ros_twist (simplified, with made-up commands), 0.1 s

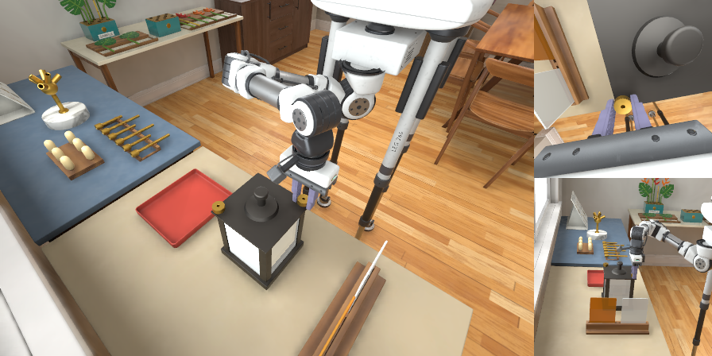R 646 77 205, 0 0 -100, -1 -100 0, 27. Base. Camera 995 247 662, -55 -43 -71, -61 79 -1

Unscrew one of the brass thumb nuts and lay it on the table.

twist: {linear: {x: 0.000, y: 0.000, z: 0.000}, angular: {x: 0.00, y: 0.00, z: 2.23}}
gripper: {position: 0.000}
cmd_vel: {linear: {x: 0.000, y: 0.000}, angular: {z: 0.00}}
